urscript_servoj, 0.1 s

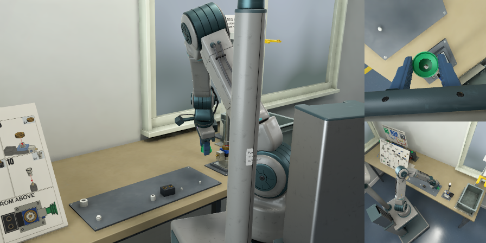R joints -40 28 -46 123 29 18 71, 549 -25 116, 35 -18 -92, 93 -7 37, 38. Torso joints 498. Base. Camera -665 463 610, 91 -30 -29, -31 -95 1
servoj([-0.7011, 0.4966, -0.7957, 2.1389, 0.5128, 0.3086, 1.2470])
rq_move(167)
set_torso([0.498])
set_base([0.000, 0.000, 0.0000])

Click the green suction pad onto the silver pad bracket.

servoj([-0.9211, 0.7015, -1.0207, 2.0558, 0.3196, 0.3816, 1.3357])
rq_move(190)
set_base([0.000, 0.000, 0.0002])
